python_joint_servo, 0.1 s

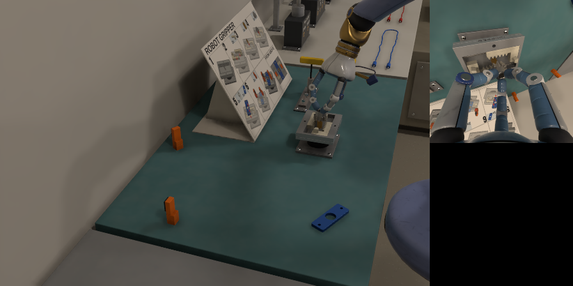R joints 38 20 -7 108 33 61 -121, 435 -205 116, 26 36 -89, 48 75 45, 12, tips 0 -14 145, 11 8 145, -12 8 146. Torso joints 527. Camera 235 1071 817, 32 -78 -54, -94 -35 -4
arm.servo_j([0.661, 0.355, -0.125, 1.878, 0.581, 1.070, -2.104])
arm.gripper.move(0.012)
arm.move_thumb(0.000, -0.014, 0.145)
arm.move_index(0.011, 0.008, 0.145)
arm.move_middle(-0.012, 0.008, 0.146)
torso.move(0.527)

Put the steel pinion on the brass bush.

arm.servo_j([0.663, 0.362, -0.125, 1.869, 0.581, 1.083, -2.100])
arm.gripper.move(0.000)
arm.move_thumb(0.000, -0.005, 0.140)
arm.move_index(-0.002, -0.001, 0.137)
arm.move_middle(0.002, -0.001, 0.137)
